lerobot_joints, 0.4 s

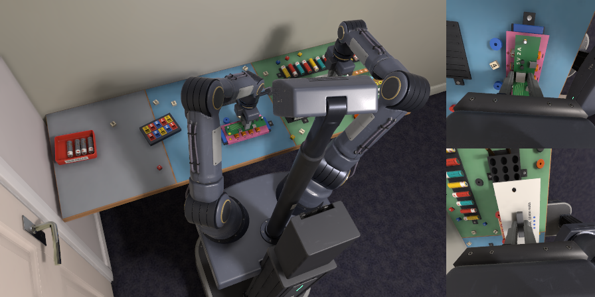R joints 45 3 31 97 -22 76 -100, 372 -382 197, 0 0 -100, -100 0 0, 13. L joints -37 44 5 97 -23 54 -33, 388 -63 52, 0 0 -100, -100 0 0, 29. Torso joints 429. Base. Camera -326 335 1202, 47 -21 -86, -35 -94 4
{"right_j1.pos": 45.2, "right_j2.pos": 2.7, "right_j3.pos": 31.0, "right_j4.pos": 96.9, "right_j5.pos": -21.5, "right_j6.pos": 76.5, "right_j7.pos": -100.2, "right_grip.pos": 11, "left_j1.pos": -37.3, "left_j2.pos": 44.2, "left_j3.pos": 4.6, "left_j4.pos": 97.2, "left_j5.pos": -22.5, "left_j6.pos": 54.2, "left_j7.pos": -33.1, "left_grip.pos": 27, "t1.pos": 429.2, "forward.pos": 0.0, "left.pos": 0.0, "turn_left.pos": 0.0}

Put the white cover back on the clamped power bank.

{"right_j1.pos": 42.4, "right_j2.pos": 1.9, "right_j3.pos": 32.8, "right_j4.pos": 99.9, "right_j5.pos": -21.6, "right_j6.pos": 75.8, "right_j7.pos": -95.1, "right_grip.pos": 0, "left_j1.pos": -36.4, "left_j2.pos": 36.3, "left_j3.pos": 6.0, "left_j4.pos": 96.2, "left_j5.pos": -20.7, "left_j6.pos": 62.8, "left_j7.pos": -36.1, "left_grip.pos": 63, "t1.pos": 429.3, "forward.pos": -0.1, "left.pos": 0.0, "turn_left.pos": 0.0}
